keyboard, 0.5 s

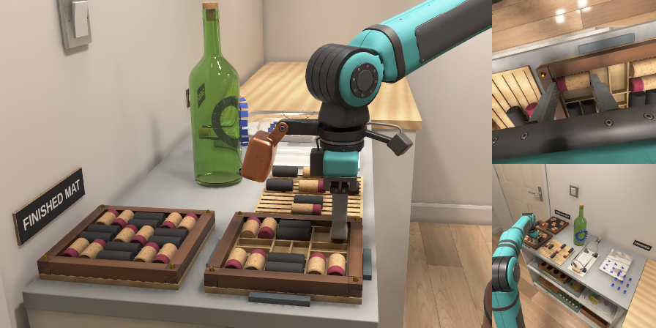R 132 363 796, 0 100 0, -19 0 -98, 49. Camera 405, -1 32 95, 100 3 0

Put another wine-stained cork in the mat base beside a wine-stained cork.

> r7 w2 q1 z15
